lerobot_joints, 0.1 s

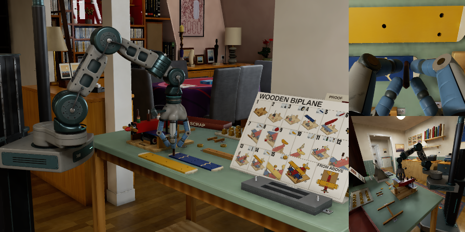R joints 37 -71 23 102 1 55 -65, 515 118 58, 0 -1 -100, -15 99 -1, 25, tips 0 -22 157, 21 0 157, 0 22 157, -22 0 157. Torso joints 554. Base. Camera 850 -1364 470, -21 96 -20, 98 22 0
{"j1.pos": 37.1, "j2.pos": -71.4, "j3.pos": 22.6, "j4.pos": 102.3, "j5.pos": 0.5, "j6.pos": 55.1, "j7.pos": -64.7, "grip.pos": 15, "thumb_x.pos": 0.0, "thumb_y.pos": -21.9, "thumb_z.pos": 157.2, "index_x.pos": 21.4, "index_y.pos": 0.0, "index_z.pos": 157.2, "middle_x.pos": 0.0, "middle_y.pos": 21.8, "middle_z.pos": 157.0, "ring_x.pos": -22.0, "ring_y.pos": 0.0, "ring_z.pos": 157.3, "t1.pos": 553.8, "forward.pos": 0.0, "left.pos": 0.0, "turn_left.pos": 0.0}

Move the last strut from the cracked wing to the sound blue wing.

{"j1.pos": 37.1, "j2.pos": -71.4, "j3.pos": 22.6, "j4.pos": 102.4, "j5.pos": 0.5, "j6.pos": 55.0, "j7.pos": -64.7, "grip.pos": 12, "thumb_x.pos": 0.0, "thumb_y.pos": -17.9, "thumb_z.pos": 157.2, "index_x.pos": 17.4, "index_y.pos": 0.0, "index_z.pos": 157.2, "middle_x.pos": 0.0, "middle_y.pos": 17.8, "middle_z.pos": 157.0, "ring_x.pos": -17.0, "ring_y.pos": 0.0, "ring_z.pos": 157.3, "t1.pos": 553.8, "forward.pos": 0.0, "left.pos": 0.0, "turn_left.pos": 0.0}
